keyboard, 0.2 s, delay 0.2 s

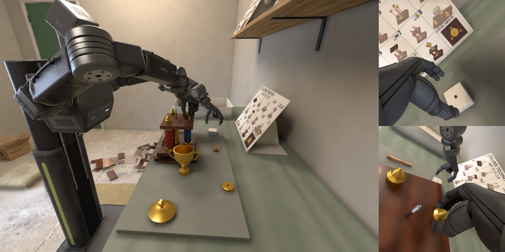R -7 247 727, -1 100 -2, 59 2 80, 18, tips 11 23 104, 20 55 105, 5 54 105, -8 34 51, -17 33 46. L 139 357 939, -2 100 -8, -97 0 23, 63, tips 12 -1 105, 20 -77 105, 5 -77 106, -8 -34 56, -18 -33 50. Base. Camera 440, 0 37 93, 100 0 0

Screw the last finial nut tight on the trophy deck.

R> w1 e24 x15 thumb 1 0 0 L> x1
